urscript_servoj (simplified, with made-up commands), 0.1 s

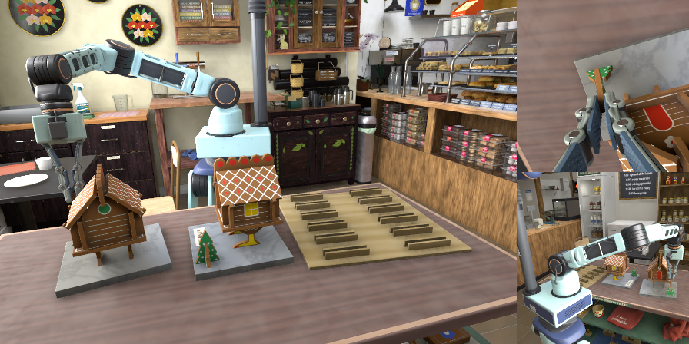R joints 76 67 78 81 -62 73 -22, 541 -321 149, 17 7 -98, -38 93 0, 7. Torso joints 407. Base. Camera 1284 114 427, -95 0 -31, 1 100 -4
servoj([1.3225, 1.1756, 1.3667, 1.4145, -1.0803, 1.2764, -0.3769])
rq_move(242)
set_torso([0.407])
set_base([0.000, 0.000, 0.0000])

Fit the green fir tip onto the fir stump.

servoj([1.3221, 1.1798, 1.3633, 1.4113, -1.0780, 1.2749, -0.3722])
rq_move(243)
